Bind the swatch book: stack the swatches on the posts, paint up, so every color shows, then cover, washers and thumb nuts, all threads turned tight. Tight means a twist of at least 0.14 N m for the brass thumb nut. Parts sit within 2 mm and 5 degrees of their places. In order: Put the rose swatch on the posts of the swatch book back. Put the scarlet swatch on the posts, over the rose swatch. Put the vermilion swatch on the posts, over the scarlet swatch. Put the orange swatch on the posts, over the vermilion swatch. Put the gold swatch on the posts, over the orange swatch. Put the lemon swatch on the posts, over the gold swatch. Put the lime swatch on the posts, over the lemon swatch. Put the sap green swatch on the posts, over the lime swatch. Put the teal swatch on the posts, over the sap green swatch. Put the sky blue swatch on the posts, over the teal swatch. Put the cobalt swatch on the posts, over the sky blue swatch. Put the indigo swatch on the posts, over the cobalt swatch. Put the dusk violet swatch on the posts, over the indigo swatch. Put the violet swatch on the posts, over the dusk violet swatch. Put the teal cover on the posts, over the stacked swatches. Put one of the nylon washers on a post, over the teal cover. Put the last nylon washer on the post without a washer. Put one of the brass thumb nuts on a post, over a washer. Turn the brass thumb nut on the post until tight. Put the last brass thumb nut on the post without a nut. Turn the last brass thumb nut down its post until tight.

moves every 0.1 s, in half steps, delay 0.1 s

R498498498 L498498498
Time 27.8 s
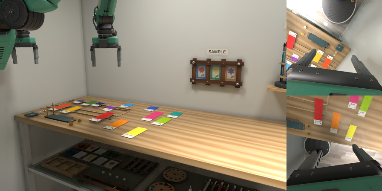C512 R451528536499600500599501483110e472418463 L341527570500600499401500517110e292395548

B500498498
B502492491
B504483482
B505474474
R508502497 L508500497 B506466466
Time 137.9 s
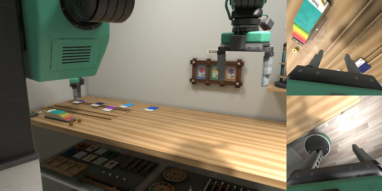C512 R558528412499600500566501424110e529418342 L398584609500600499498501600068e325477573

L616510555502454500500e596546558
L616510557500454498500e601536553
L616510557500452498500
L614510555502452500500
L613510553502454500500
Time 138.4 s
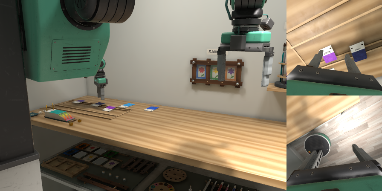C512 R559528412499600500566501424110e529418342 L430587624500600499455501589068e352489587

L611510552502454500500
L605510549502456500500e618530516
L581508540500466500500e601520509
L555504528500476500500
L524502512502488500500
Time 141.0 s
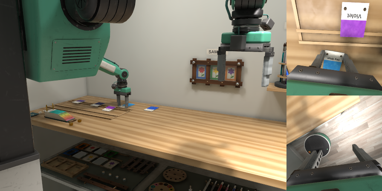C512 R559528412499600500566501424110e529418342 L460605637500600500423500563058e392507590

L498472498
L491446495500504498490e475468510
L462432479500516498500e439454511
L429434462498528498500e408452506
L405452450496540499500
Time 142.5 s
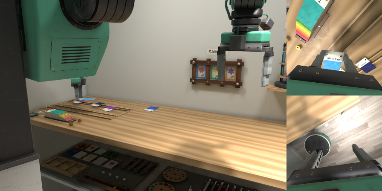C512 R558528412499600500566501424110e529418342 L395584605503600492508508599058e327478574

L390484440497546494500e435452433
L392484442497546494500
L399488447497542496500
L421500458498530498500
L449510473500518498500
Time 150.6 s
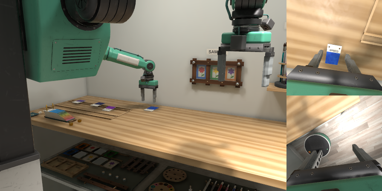C512 R559528412499600500566501424110e529418342 L501591614500600500415500553069e417505586

L498544500
L496556499
L496554501
L498542498
L498522498
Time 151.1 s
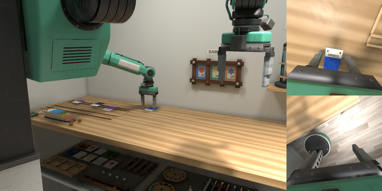C512 R559528412499600500566501424110e529418342 L501602614500600500415500553069e421511583

L498508498
hold
hold
hold
L498498500500500500482
hold
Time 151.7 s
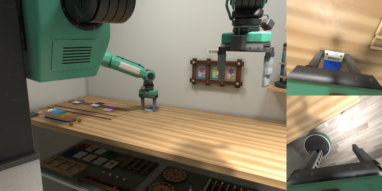C512 R559528412499600500566501424110e529418342 L501605614500600500415500553069e422513581

hold
hold
L496484499
L494456499e488474514
L473438494500508498490e458462529
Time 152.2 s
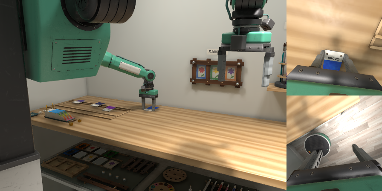C512 R559528412499600500566501424110e529418342 L501604614500600500415500553058e422513582

L435434486498522498500
L400446479498532498500
L379468476496538499500
L370484473496540499500
L370488473496542499500e380472506
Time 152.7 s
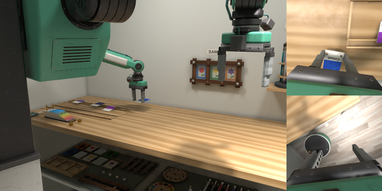C512 R558528412499600500566501424110e529418342 L483590611501600499428502570058e396503591

L370488473496542499500e385466500
L370488473496542499500
L370490472498542498500
L370488472498542498500
L370488473498542498500
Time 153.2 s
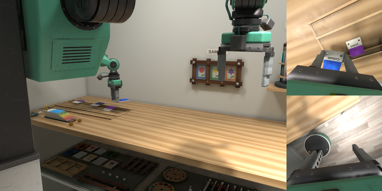C512 R559528412499600500566501424110e529418342 L448587605502600496460505592058e363494590

L372488473497540496500
L372488473497540496500
L372488473497540496500
L372488473497542496500
L374488473497542496500
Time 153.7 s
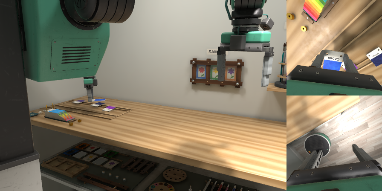C512 R558528412499600500566501424110e529418342 L413584598503600492498508600058e334482579

L374488473499540496500
L372488473499540496500e433446435
L374486473497540496500e439450433
L379486474497540496500
L395496478499534496500
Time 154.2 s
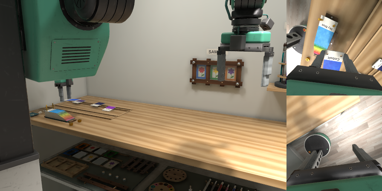C512 R558528412499600500566501424110e529418342 L378581592504599489536509593058e314467562

L425508483500522498500
L456512491500510500500
L483506497
hold
hold
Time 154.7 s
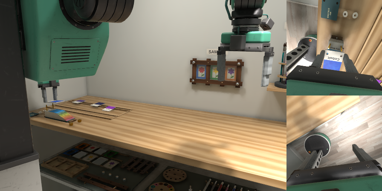C512 R558528412499600500566501424110e529418342 L361582589504599487552509585058e309461554

hold
hold
hold
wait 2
L498500498
L494502501500500498500
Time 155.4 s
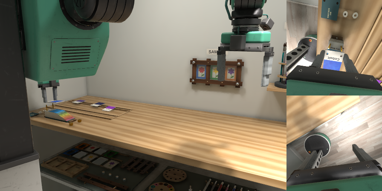C512 R558528412499600500566501424110e529418342 L361582589504599487552509585058e309461554

L492504501
L492504501
L492504501
L494504501
L496504501
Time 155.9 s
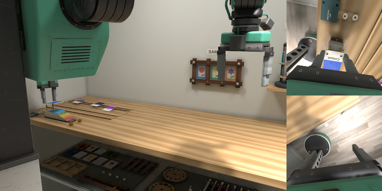C512 R558528412499600500566501424110e529418342 L359584589505599487552509585058e309461554

L498506500
L500508498
L500510498
L500510498
L500508498
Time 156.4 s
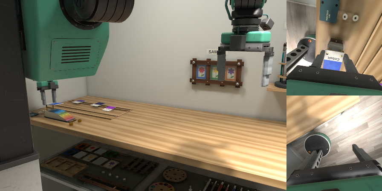C512 R558528412499600500566501424110e529418342 L359586590505599487552508585058e310462556

L498508498
L498508500
L498508500
L498510500
L498510500
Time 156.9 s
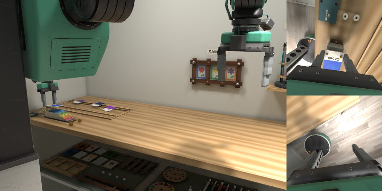C512 R558528412499600500566501424110e529418342 L359589590505599487552509585058e311463557

L498510500
L498508500
L498506500
hold
hold
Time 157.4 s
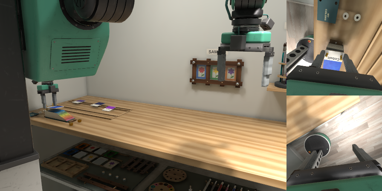C512 R558528412499600500566501424110e529418342 L359591590505599487552509585058e312464559

hold
L498508500513498506500
L498516500524498508500
L500516498519500505500
L500510498509500503500
L500506498
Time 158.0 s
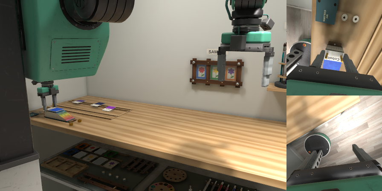C512 R558528412499600500566501424110e529418342 L359594590501600498551501586058e312464559

hold
L500500498
hold
L500500498502500500511
hold
hold
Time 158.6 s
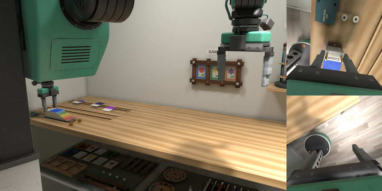C512 R558528412499600500566501424110e529418342 L359594590500600500551500586060e313464560

hold
L500494498
L500472498
L502450502500498500500e479480471
L514434514500486500500e477486467
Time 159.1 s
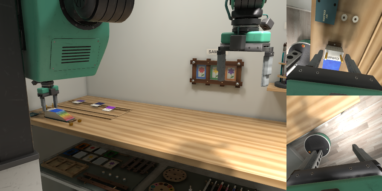C512 R558528412499600500566501424110e529418342 L359592590501600500551500586069e312463559

L535432533500470500500e490498485
L557462556500452498500
L576496575498436498500
L584514586498430500500
L584516584500430500500
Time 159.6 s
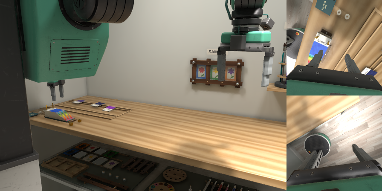C512 R558528412499600500566501424110e529418342 L371581601501600500518500598069e313466560

L581514581500430500500
L581510581502428500500
L583510580502428500500
L583512580500430500500
L579512577500434500500e585540550
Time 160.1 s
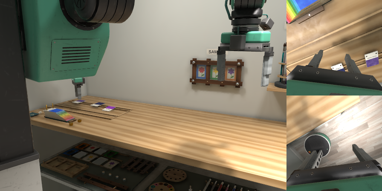C512 R558528412499600500566501424110e529418342 L395585624500600500453500588069e331481577

L574510572502438500500e583532542
L555506556502452500500e567526530
L536506535502466500500
L517500516502482500500
hold
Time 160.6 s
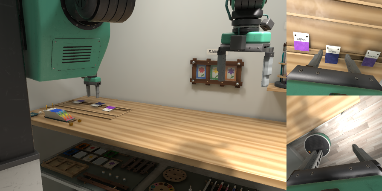C512 R559528412499600500566501424110e529418342 L412589641500600500416500554069e351489587

hold
hold
L499522496
L499544494
L499556494
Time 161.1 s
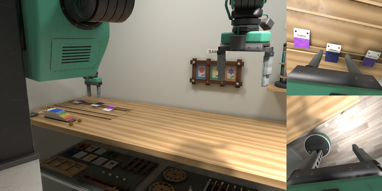C512 R558528412499600500566501424110e529418342 L413590642500600500415500552069e352490587

L499556496
L499542496
L500522498
L498508498
hold
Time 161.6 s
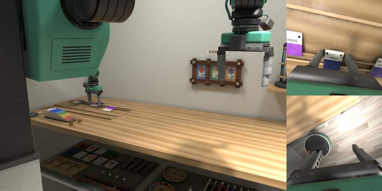C512 R558528412499600500566501424110e529418342 L413603641500600500415500552069e357496588

hold
hold
L500498498500500500482
hold
hold
hold
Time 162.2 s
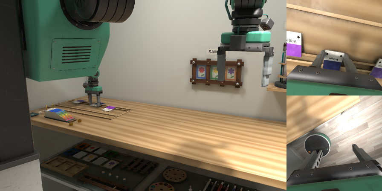C512 R558528412499600500566501424110e529418342 L413603641500600500415500552058e357497588

L500484498
L500460498
L493432491500506500490
L480410477500518498500
L459416456498536498500
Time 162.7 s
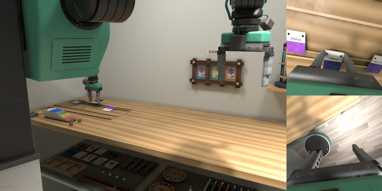C512 R558528412499600500566501424110e529418342 L413596641500600500416500554058e353493587

L435444431496556499500
L422470417493568497500
L418486412493574495500
L415492410495576495500
L415494410495576495500
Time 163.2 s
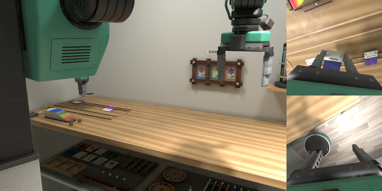C512 R558528412499600500566501424110e529418342 L396582623502600496454504589058e330480577

L415494410495576495500e437456443
L415492410495576493500e440460438
L418492412497574492500
L420492417497570492500
L432500429497558494500
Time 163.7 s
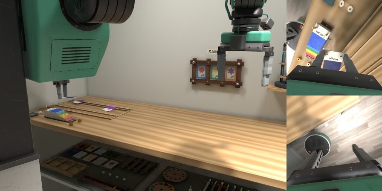C512 R558528412499600500566501424110e529418342 L372580600504599490523508597058e313467561

L454510450497536496500
L475514471500518498500
L488508488
hold
hold
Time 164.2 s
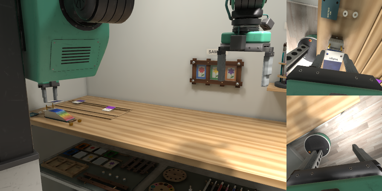C512 R558528412499600500566501424110e529418342 L361582588504599488552508585058e309461554

hold
L498500500
L496502501498498498500
L492504501
L490504504
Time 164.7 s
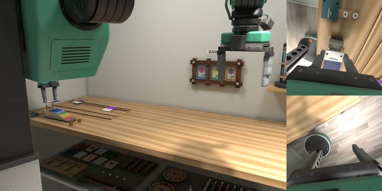C512 R558528412499600500566501424110e529418342 L361583589505599487551509585058e309461554

L492504501
L494504501
L494506501
L496506499
L500508498
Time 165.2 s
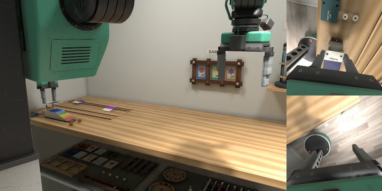C512 R558528412499600500566501424110e529418342 L359584590505599487551509585058e309462555

L500508498
L500508498
L500510500
L498510500
L498508500
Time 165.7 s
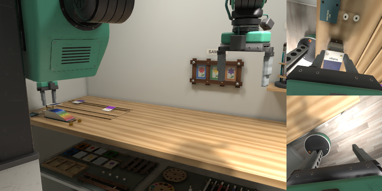C512 R558528412499600500566501424110e529418342 L359587590505599487551509585058e310463556

L498508500
L498510500
L498512500
L496512501502500500500
L496508501
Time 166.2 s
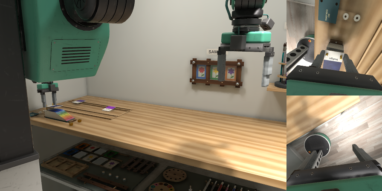C512 R558528412499600500566501424110e529418342 L359590590505599486551509585058e311464558

L496504501
hold
hold
L496506499513500506500
L498512498524500510500e498498498
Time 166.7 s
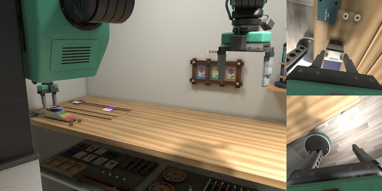C512 R559528412499600500566501424110e529418342 L359591590505599487552508585058e312464559

L498512498519500507500e498504498
L500510498509500503500
hold
hold
hold
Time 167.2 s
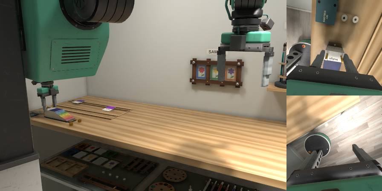C512 R558528412499600500566501424110e529418342 L359594590500600500551500586058e312465559

L500498498500500500510
hold
hold
hold
L500486498
L498462498
